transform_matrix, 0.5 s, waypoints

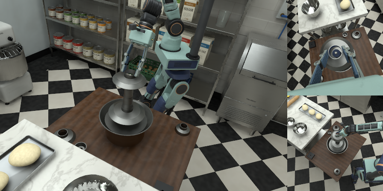R 374 433 411, 32 41 -85, 79 -62 0, 54. Base. Camera 536 1191 866, -24 -76 -60, -97 21 12
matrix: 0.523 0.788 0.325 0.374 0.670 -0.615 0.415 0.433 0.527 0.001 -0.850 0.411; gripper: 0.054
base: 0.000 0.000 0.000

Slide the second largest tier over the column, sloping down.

matrix: 0.520 0.789 0.329 0.373 0.674 -0.615 0.410 0.431 0.526 0.008 -0.851 0.308; gripper: 0.041
